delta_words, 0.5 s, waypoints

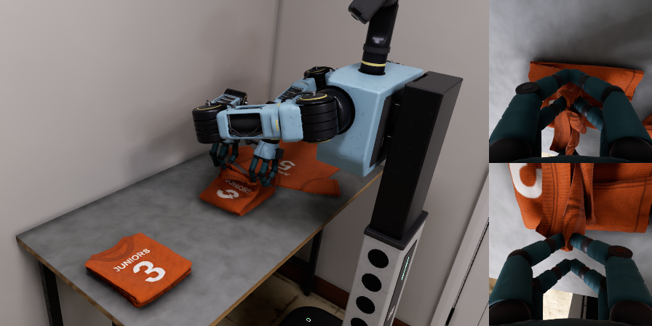R 103 654 1172, -12 98 -17, 59 21 78, 0, tips 18 -10 129, 19 6 128, -19 5 128, -19 -5 128. L -27 654 1272, -13 98 -17, 60 21 78, 0, tips 19 4 131, 19 -5 132, -19 -8 129, -19 9 129. Base. Camera 747, 3 45 89, 100 -8 0

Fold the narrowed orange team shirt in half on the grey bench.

R right 2 away 2 tipaway 0t500525484i500466473m500467474r500532474 L right 2 up 1 away 2 tipaway 0t500471480i500543463m500536472r500465474 B500500500
